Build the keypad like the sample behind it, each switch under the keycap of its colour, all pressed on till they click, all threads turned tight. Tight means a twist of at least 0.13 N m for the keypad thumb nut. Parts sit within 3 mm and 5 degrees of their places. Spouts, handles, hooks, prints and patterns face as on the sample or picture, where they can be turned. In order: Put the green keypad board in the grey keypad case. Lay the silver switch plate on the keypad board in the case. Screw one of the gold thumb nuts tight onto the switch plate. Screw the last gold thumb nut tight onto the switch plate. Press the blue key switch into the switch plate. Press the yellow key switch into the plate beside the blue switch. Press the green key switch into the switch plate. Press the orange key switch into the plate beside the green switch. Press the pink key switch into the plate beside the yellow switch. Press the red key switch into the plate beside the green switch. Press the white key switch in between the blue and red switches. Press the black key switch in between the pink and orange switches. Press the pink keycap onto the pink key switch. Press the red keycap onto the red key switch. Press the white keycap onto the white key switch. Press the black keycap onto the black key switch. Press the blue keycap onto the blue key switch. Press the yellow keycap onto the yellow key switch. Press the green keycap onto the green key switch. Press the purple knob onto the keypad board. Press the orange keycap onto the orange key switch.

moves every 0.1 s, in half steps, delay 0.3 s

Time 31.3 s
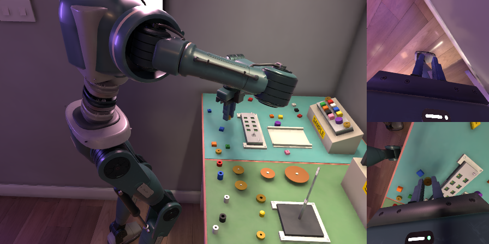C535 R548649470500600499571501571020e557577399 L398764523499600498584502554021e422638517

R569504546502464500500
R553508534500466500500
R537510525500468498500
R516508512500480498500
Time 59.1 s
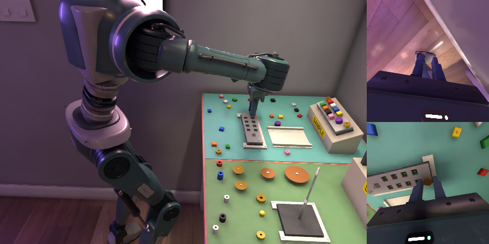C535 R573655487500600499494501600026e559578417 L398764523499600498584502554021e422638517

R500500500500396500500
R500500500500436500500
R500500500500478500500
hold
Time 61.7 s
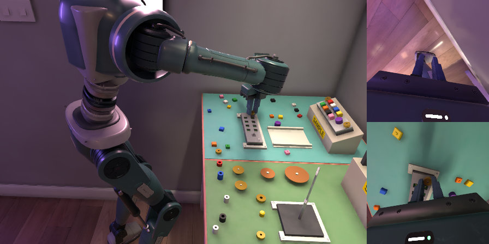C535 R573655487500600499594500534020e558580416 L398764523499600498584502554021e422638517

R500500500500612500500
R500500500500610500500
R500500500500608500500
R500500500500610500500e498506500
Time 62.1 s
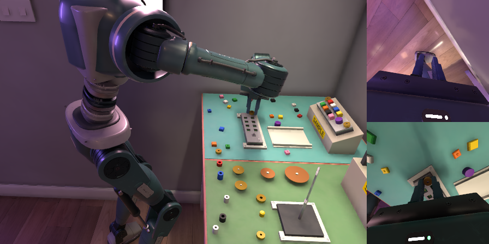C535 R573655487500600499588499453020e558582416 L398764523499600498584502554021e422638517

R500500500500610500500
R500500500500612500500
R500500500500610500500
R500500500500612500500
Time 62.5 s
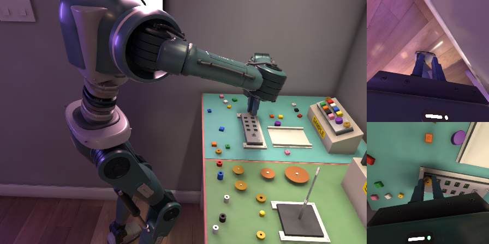C535 R573655487501600499526499403020e557584416 L398764523499600498584502554021e422638517

R500500500500610500500
R500500500500610500500e498506500
R500500500500610500500
R500500500500604500510
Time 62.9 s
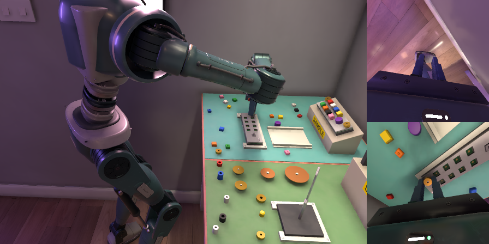C535 R573655487500600499446499416020e556586415 L398764523499600498584502554021e422638517

R500500500500566500506
hold
hold
R500500500500492502500
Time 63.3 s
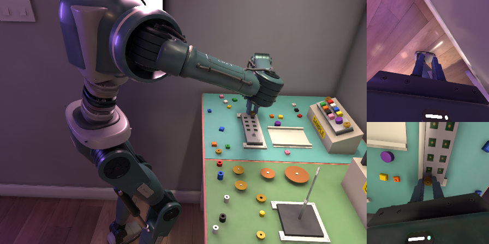C535 R573655487500600499402500481025e556588415 L398764523499600498584502554021e422638517

R500500500500454502500
R500500500500412500500
R500500500500394498500
R500500500502388500500
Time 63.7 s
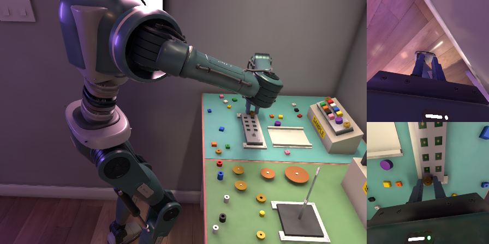C535 R573655487500600499401500489026e555588415 L398764523499600498584502554021e422638517

R500500500502390500500
R500500498500390500500
R500498500500388500500
R500500502500388500500
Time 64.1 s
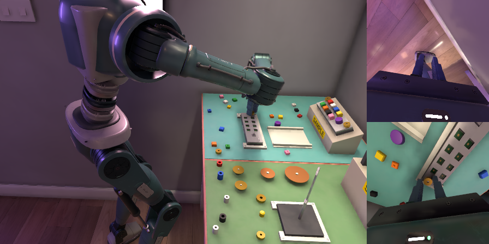C535 R573655487500600499433499425026e556586415 L398764523499600498584502554021e422638517

R500500502500388500500e504486504
R500500500500388500500
R500498500502390500500
R500500500502392500500
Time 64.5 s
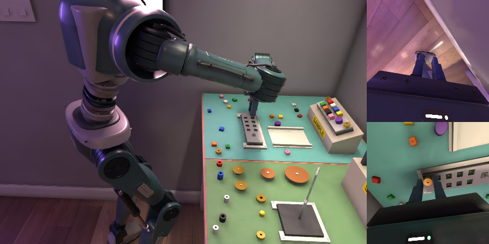C535 R573655487500600499510499400026e557584416 L398764523499600498584502554021e422638517

R500500500500390500500
R500500500500390500500
R500500500500388500500
R500500498500388500500
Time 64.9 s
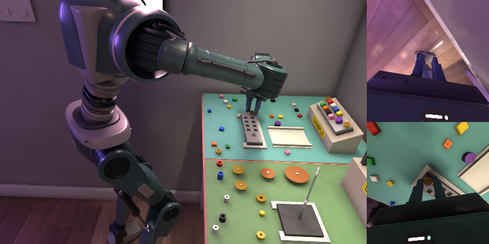C535 R573655487500600500580500440026e558582416 L398764523499600498584502554021e422638517

R500500500500388500500
R500500500500388500500
R500500500500390500500
R500500500500390500500e504484504
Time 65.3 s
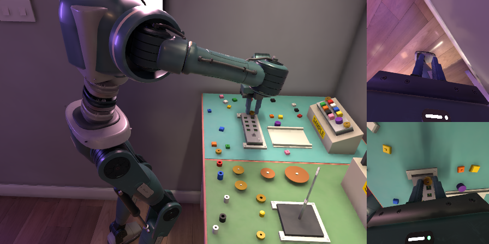C535 R573655486500600499598500519026e558580416 L398764523499600498584502554021e422638517

R500500500500388500500
R500498502500390500500
R500500500500390502500
R500500500500388502500
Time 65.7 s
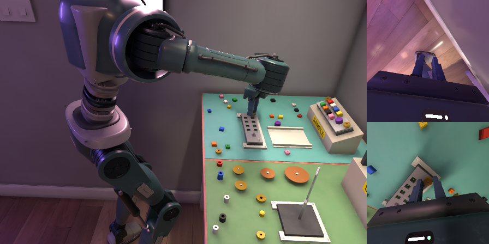C535 R573655486500600499552501586026e559578417 L398764523499600498584502554021e422638517

R500500500500388500500
R500500500502390500500
R500500500500390500500
R500500498500396500500
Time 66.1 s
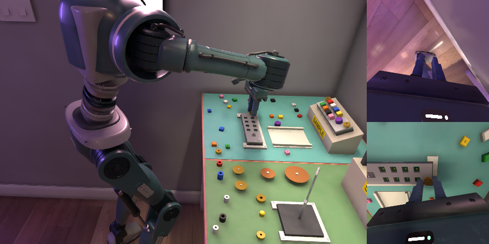C535 R573655487500600499471501596026e559577417 L398764523499600498584502554021e422638517

R500500500500434500500
R500500500500478500500
hold
R500500500500500500484
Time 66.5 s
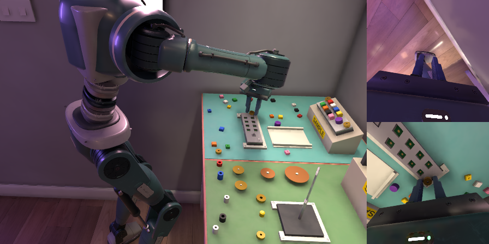C535 R573655487500600499411500545026e559576417 L398764523499600498584502554021e422638517

hold
hold
hold
hold
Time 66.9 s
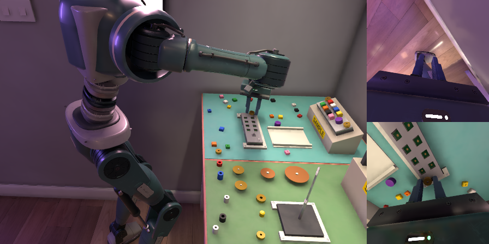C535 R573655487500600499407500536022e559576417 L398764523499600498584502554021e422638517

hold
R500500500500544500500
R500500500500588500500
R500500500500604500500
R500500500500602500500
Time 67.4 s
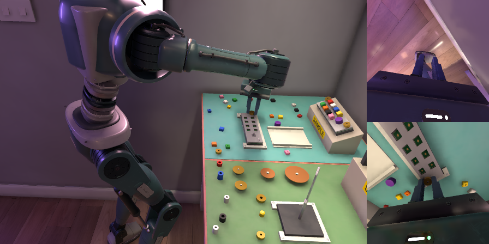C535 R573655487500600499408500540020e559576417 L398764523499600498584502554021e422638517

R500500500500604500500
R500500500500604500500e500500502
R500500500500606500500
R500500500500604500500
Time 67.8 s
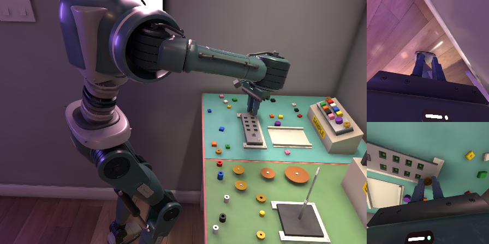C535 R573655487500600499461501592020e559577417 L398764523499600498584502554021e422638517

R500500500498604500500
R500500500498602500500
R500500500500606500500
R500500500500606500500
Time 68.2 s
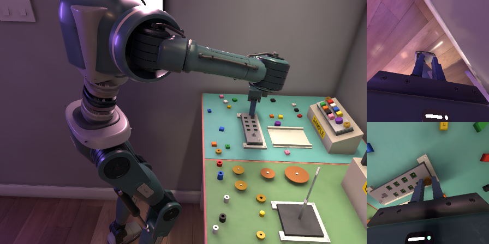C535 R573655487500600499538501593020e559578417 L398764523499600498584502554021e422638517

R500500500500604500500
R500500500500602500500
R500500500500604500500
R500500500500604500500
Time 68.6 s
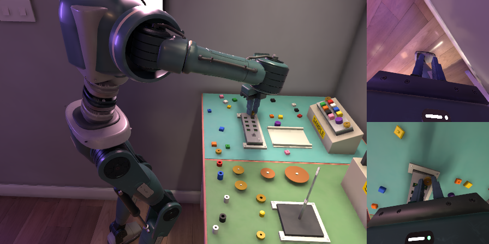C535 R573655487500600499592500538020e558579416 L398764523499600498584502554021e422638517

R500500500500604500500e500502500
R500500500500604500500
R500500500500604500500
R500500500500600500500
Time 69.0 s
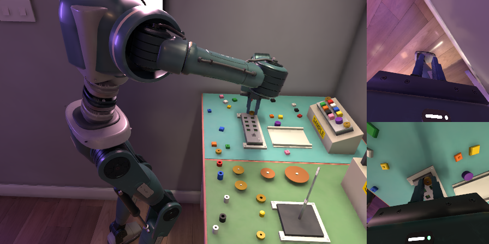C535 R573655487500600499593499463020e558581416 L398764523499600498584502554021e422638517

R500500500500564500500
hold
hold
hold
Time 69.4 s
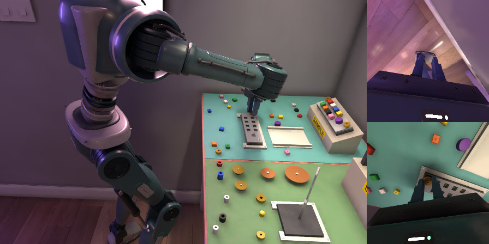C535 R573655487500600499546499411020e557583416 L398764523499600498584502554021e422638517

R500500500500538500500
R500500500500576500500
R500500500500588500500
R500500500500586500500
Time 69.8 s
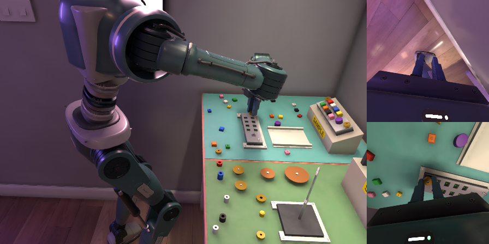C535 R573655487500600499539499408020e557583416 L398764523499600498584502554021e422638517

R500500500500590500500
R500500500500590502500
R500500500500590500500
R500500500500584500500e500502500
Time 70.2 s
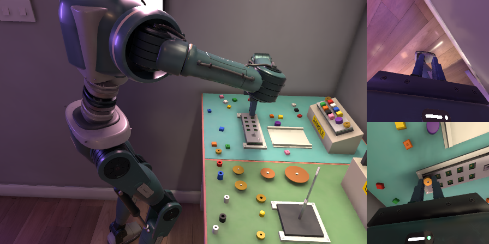C535 R573655487500600499477499403020e557585415 L398764523499600498584502554021e422638517

R500500500500554500500
hold
hold
hold
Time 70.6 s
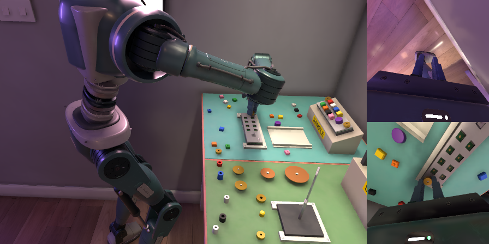C535 R573655487500600499425500434020e556586415 L398764523499600498584502554021e422638517

R500500500500530500500
R500500500500554500500
R500500500500540500500
hold
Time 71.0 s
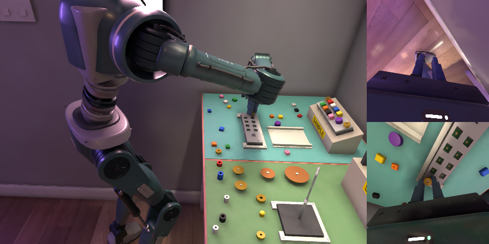C535 R573655487500600499421500438020e556586415 L398764523499600498584502554021e422638517

R500500500500506500500
hold
hold
R500500500500530500500
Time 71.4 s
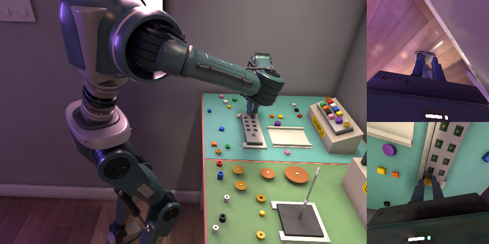C535 R573655487500600499409500458020e556587415 L398764523499600498584502554021e423638517

R500500500500554500500
R500500500500542500500
hold
hold
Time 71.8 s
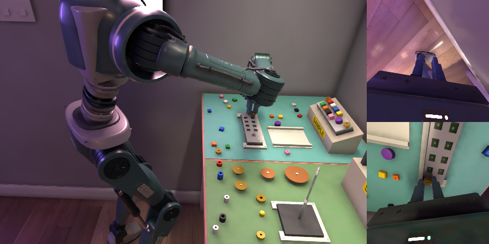C535 R573655487500600499404500471020e556587415 L398764523499600498584502554021e422638517

hold
R500500500500500500510
R500500500500500500506
hold
hold
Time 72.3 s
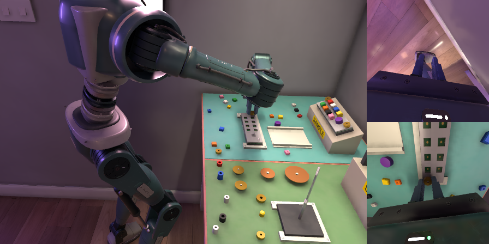C535 R573655487500600499401500484020e556588415 L398764523499600498584502554021e422638517

R500500500500476500500
R500500500500432500500
R500500500500402500500
R500500500500392500500
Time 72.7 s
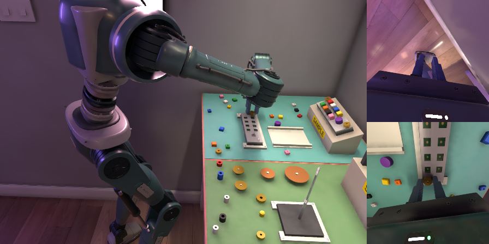C535 R573655487500600499401500484026e556588415 L398764523499600498584502554021e422638517

R500500500500390500500
R500500500500388500500
R500500500500390500500
R500500500500388500500
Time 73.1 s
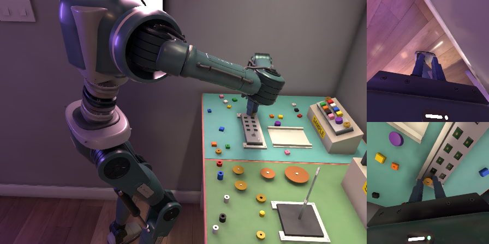C535 R573655487500600499430499428026e556586415 L398764523499600498584502554021e422638517

R500500500500388500500
R500500500500390500500e504484502
R500500500502390500500
R500500500502390500500
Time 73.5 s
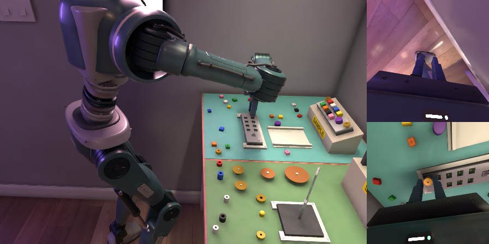C535 R573655487500600499507499400026e557584416 L398764523499600498584502554021e422638517

R500500500500392500500
R500500502500392500500
R498500500500390500500
R500500500500388500500
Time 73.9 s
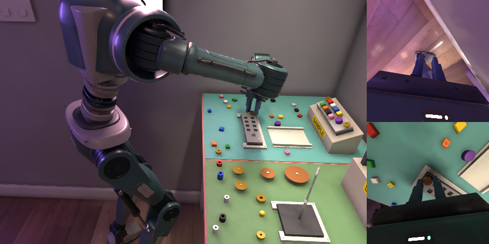C535 R573655486500600499578500437026e558582416 L398764523499600498584502554021e422638517

R500488498500414500500
R498472496500458500500
R483464478500482500506
R465468451500478500500
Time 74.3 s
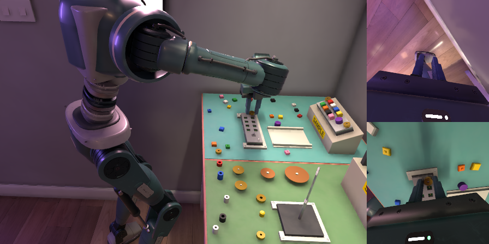C535 R573655487500600499599500514026e558580416 L398764523499600498584502554021e422638517

R450478429500468500500
R444490420500466500500
R441496416500464500500e488482420
R439500416500464502500
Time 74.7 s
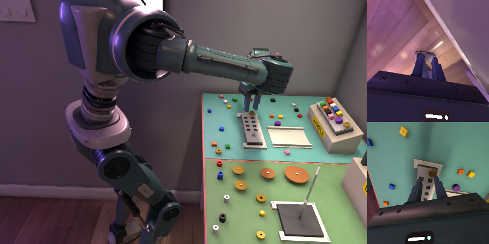C535 R569648481500600499592500540032e559576409 L398764523499600498584502554021e422638517

R440500418500464502500
R440502418498466502500
R442502418498466500500
R442502418500464500500
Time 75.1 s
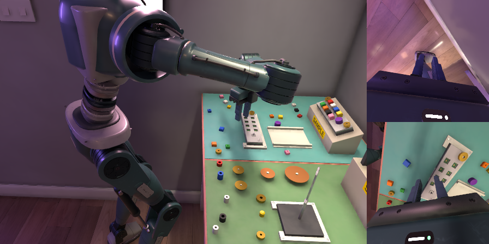C535 R557647464501600500578500563032e556573391 L398764523499600498584502554021e422638517

R442508420500464502500
R448520426498466502500
R460532443498466500500
R477538467500464500500
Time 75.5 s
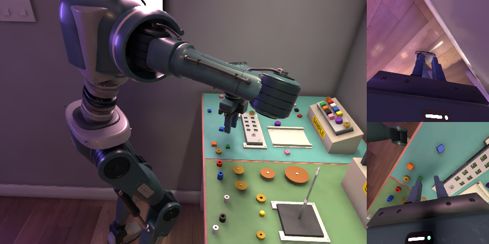C535 R543647446500600500558500581032e549571374 L398764523499600498584502554021e422638517

R490530486500474500500
R498514496500488500500
hold
hold
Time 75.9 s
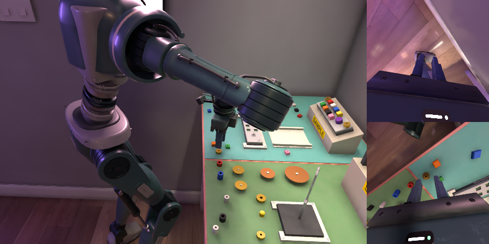C535 R535653434500600500535500594032e542571364 L398764523499600498584502554021e422638517

R500512500
R500524500
R500526500
R500518500
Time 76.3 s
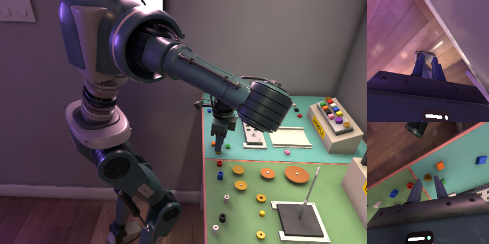C535 R534655433500600500529500596032e542571364 L398764523499600498584502554021e422638517

R500510500
R500506500
hold
hold
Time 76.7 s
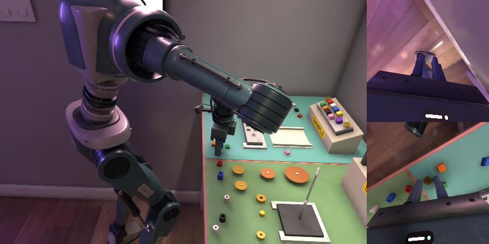C535 R534659433500600500530500596032e542573366 L398764523499600498584502554021e422638517

R500500500498500500478
hold
hold
hold
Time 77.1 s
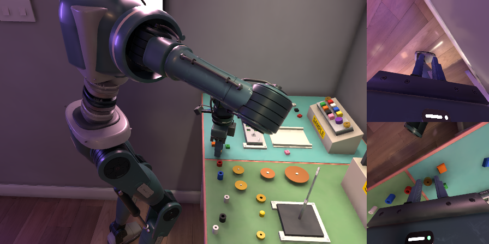C535 R534660433500600500530500596032e543573366 L398764523499600498584502554021e422638517

R500496500
R502478502
R510458504
R538450511500486500500
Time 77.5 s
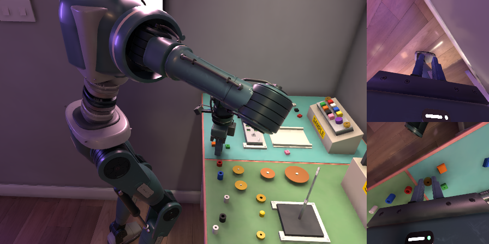C535 R534660433500600499530501596020e543573366 L398764523499600498584502554021e422638517

R569456522500472500500e512476510
R593472529500466500500
R601488533500466500500
R603500533500464500500
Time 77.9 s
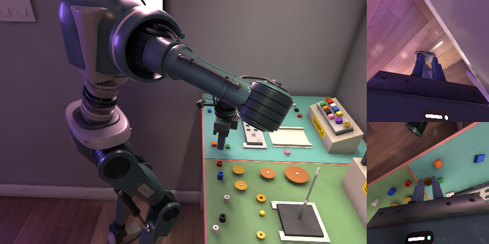C535 R538653434500600499526501597020e542571365 L398764523499600498584502554021e422638517

R595504531502464500500
R575508524502464498500
R551510516500468498500
R524508509500480498500
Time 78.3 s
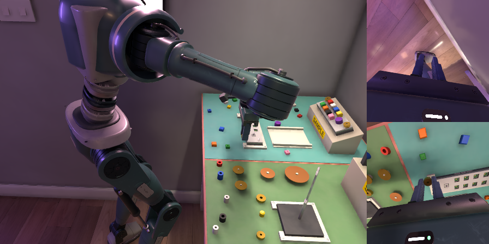C535 R559649441499600499500501600020e548569372 L398764523499600498584502554021e421638517

R506504502
hold
R500500498
hold
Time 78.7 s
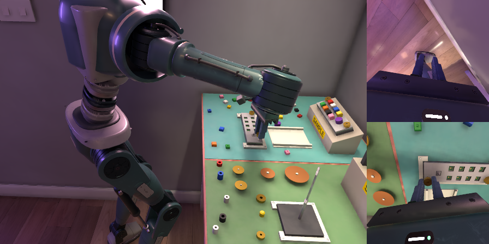C535 R571651445500600499479501598020e551570378 L398764523499600498584502554021e421638517

R500504498
R500506496
R500508496
R500508498
